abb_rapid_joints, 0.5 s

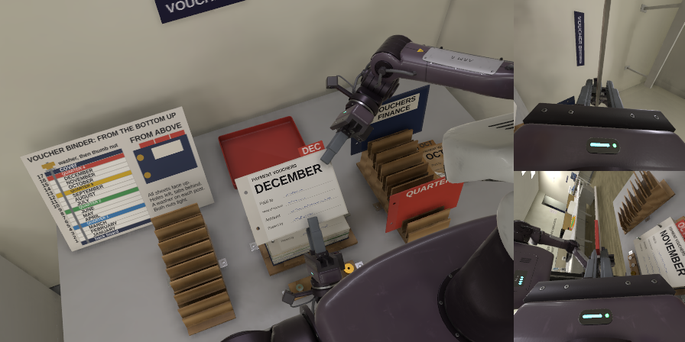R joints 83 35 -97 69 -65 69 -107, 482 -58 309, -47 82 -33, 57 0 -82, 4. L joints -14 8 -57 84 66 52 -75, 383 18 240, 82 -8 57, -57 0 82, 25. Torso joints 830. Base. Camera 6 198 1034, 56 -12 -82, -33 -94 -9
T_ROB_R: MoveAbsJ [82.9,35.0,-97.3,69.4,-65.1,68.7,-107.2], vmax, fine, tool0;
T_ROB_R: g_MoveTo 4.4;
T_ROB_L: MoveAbsJ [-13.8,8.3,-57.1,84.3,65.5,51.7,-74.7], vmax, fine, tool0;
T_ROB_L: g_MoveTo 25.2;
Set_torso [830.1];
Set_base [0.0,0.0,0.0];

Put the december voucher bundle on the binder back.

T_ROB_R: MoveAbsJ [82.9,35.0,-97.3,69.4,-65.1,68.8,-107.2], vmax, fine, tool0;
T_ROB_R: g_MoveTo 16.4;
T_ROB_L: MoveAbsJ [-13.7,8.2,-57.0,84.2,65.5,51.7,-74.7], vmax, fine, tool0;
T_ROB_L: g_MoveTo 0.2;
Set_base [0.1,-0.1,0.0];
